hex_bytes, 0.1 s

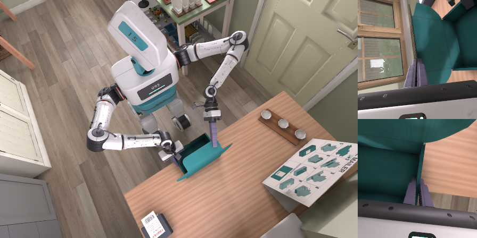R -107 1130 218, 16 95 -26, -85 0 -53, 9. L 91 929 268, 5 41 -91, -24 89 39, 2. Base. Camera 1954, -8 91 40, 100 9 0

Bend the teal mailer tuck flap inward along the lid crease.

800800800800800800F267FE8238048CA800869FFF800800800
